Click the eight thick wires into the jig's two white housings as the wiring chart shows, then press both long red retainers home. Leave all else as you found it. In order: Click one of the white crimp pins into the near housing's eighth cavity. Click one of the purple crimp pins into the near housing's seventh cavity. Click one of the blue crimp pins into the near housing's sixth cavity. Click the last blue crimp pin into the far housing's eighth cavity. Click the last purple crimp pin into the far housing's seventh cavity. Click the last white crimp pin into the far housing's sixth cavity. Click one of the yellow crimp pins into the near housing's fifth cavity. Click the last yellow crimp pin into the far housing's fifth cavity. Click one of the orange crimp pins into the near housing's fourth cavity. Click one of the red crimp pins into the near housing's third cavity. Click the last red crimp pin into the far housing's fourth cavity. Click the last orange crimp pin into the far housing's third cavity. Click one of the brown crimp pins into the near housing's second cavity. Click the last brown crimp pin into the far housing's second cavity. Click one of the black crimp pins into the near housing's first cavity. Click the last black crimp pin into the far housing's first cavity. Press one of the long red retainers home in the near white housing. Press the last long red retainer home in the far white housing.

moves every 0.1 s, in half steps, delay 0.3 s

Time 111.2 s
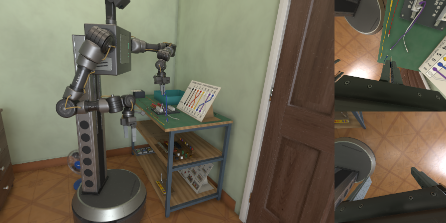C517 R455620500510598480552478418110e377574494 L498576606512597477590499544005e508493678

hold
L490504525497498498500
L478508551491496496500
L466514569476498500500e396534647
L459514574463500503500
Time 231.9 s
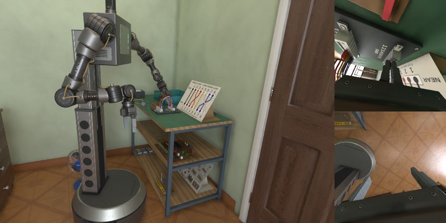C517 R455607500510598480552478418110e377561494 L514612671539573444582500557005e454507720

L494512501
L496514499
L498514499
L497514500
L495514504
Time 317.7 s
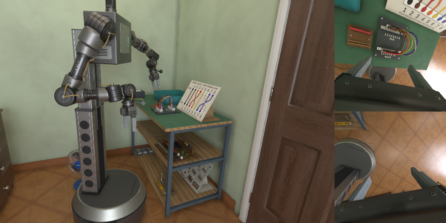C517 R455606500510598480552478418110e377559493 L483572670519597482538476410102e438481729

L520612576513504526500
L523622561514498518500
L527618549515490510500
L528604540513484502500
L521584525510486497500e527544480
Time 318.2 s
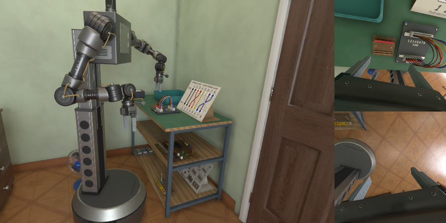C517 R455606500510598480552478418110e377559494 L487591693494599490534493406105e446491726

L511564513507492497500
L505538503
L498518499
L500504497501500498500
hold
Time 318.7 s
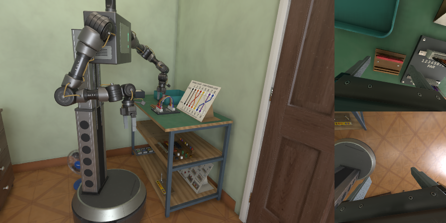C517 R455606500510598480552478418110e377559494 L491611699493600496542500409105e453503721

hold
L502516501
L502532501501502498497
L500534500
L500522500
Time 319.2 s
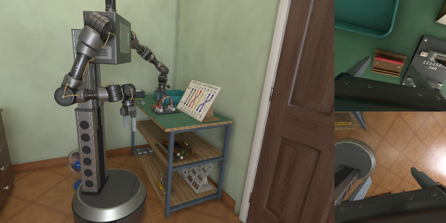C517 R455606500510598480552478418110e377559494 L491612699494600497542500409105e453503721

L498516499
L498512499
L500508500
hold
L500500500500500500497
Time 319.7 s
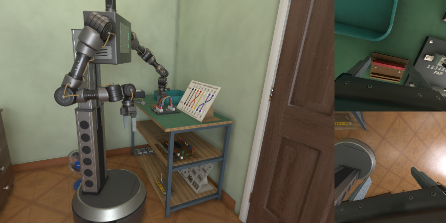C517 R455606500510598480552478418110e377559494 L491618699494600497541500409102e454507719

L500500500500500500460
L500500500500500500460
L500500500500500500460
L500500500500500500490
L500500500500500500490
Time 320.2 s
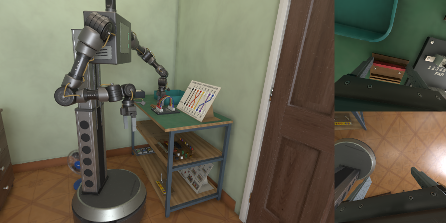C517 R455606500510598480552478418110e377559494 L491619699494600497541500409087e454508719

L500500500500500500490
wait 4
L498472499
L501442498
L512424494
L527424483
L554450469
L576478458
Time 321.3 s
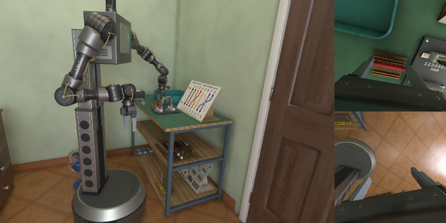C517 R455606500510598480552478418110e377559493 L492609698495600497541500409087e453502721

L589498451
L589502448
L578500438
L567498427
L548504422
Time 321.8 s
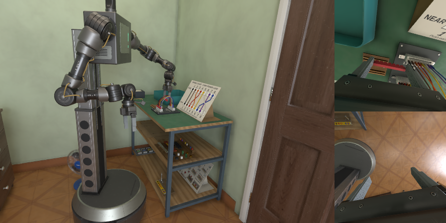C517 R455606500510598480552478418110e377559493 L510603688494600497541500409087e466506714

L535510424
L516520440
L502524462
L494520484
hold
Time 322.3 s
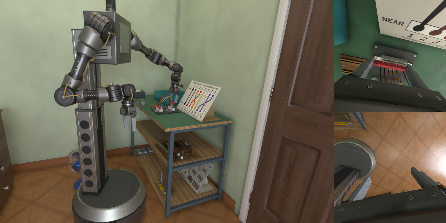C517 R455606500510598480552478418110e377559493 L521605670494600497541500409087e479512702

hold
hold
hold
L500502500
L500504500
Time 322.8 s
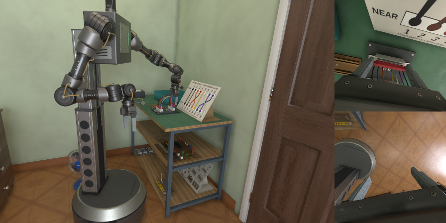C517 R455606500510598480552478418110e377559494 L520607668494600497541500409087e479514701

L498508499
L498508499
L498508499
L498508499
L498508499
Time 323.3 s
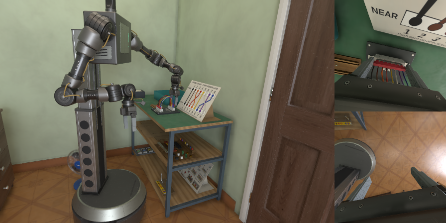C517 R455606500510598480552478418110e377559494 L520609668494600497541500409087e479515701

L500510500
L501510498
L501510498
L500510500
L500510500
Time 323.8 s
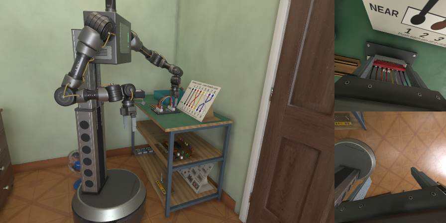C517 R455606500510598480552478418110e377559494 L520611668494600497541500409087e479516700

L500510500
L500512500
L500514500
L500518500
L500522500
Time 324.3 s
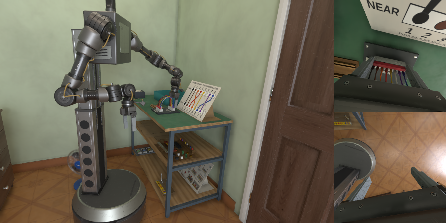C517 R455605500510598480552478418110e377559493 L520613668494600497541500409087e479517699

L500526500
hold
L500516500
L500510500
L500504500
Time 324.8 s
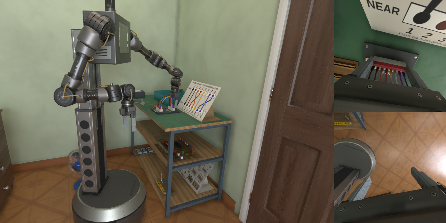C517 R455606500510598480552478418110e377559493 L520614668494600497541500409087e479517698

L500500500
L500498500
hold
hold
L501498498500500500517
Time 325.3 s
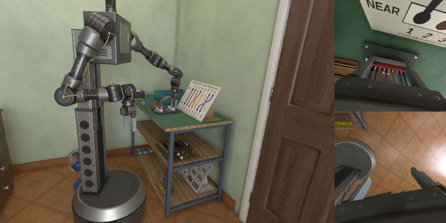C517 R455606500510598480552478418110e377559494 L520614668494600497541500409087e479517699

hold
hold
hold
L500486500
L502460501
L503430502e507450525
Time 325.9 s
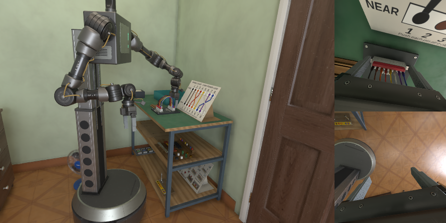C517 R455606500510598480552478418110e377559494 L520613668494600497541500409104e479517699

L502402501e512426531
L500386500500500500503e516406533
L498378499e514400529
L496378499499500502504e513398524
L496376499e509398519
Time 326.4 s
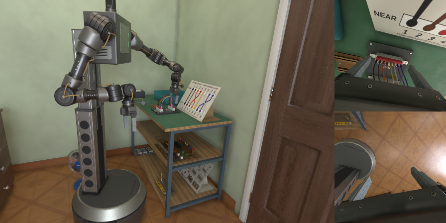C517 R455606500510598480552478418110e377559494 L521598668495600497541500409104e481504705

L496382499e504400515
L498388499e507402507
L498404499e500412503
L500420500e499428502
L500448500e500456497
